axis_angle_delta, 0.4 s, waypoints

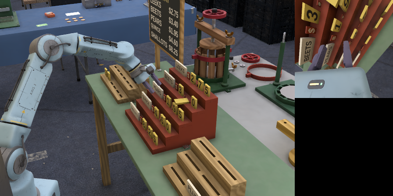R 544 -416 185, -7 -61 -79, -89 39 -22, 46. Base. Camera -798 -641 893, 86 16 -48, 17 -99 -3

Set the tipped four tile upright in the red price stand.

position: -2.6 -4.7 1.3; rotation: -0.70 0.26 0.66 26.5
base: 0.0 0.0 0.0
